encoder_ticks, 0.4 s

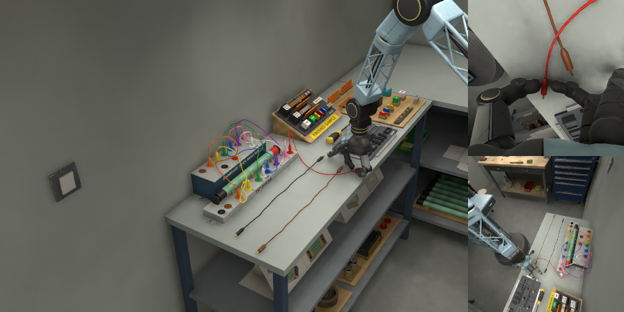R joints 19 49 -5 110 10 18 2, 631 -256 5, 5 -4 -100, 83 -56 6, 17, tips 0 -22 158, 30 123 159, 0 19 160, -30 124 157. Torso joints 606. Base. Camera 131 1331 1099, 47 -71 -52, -86 -51 -7
2269,2601,1987,3302,2157,2256,2073,17,0,-22,158,30,123,159,0,19,160,-30,124,157,606,0,0,2048

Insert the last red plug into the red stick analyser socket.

2269,2601,1987,3302,2157,2256,2073,13,0,-18,158,30,125,156,0,16,160,-30,125,157,606,0,0,2048
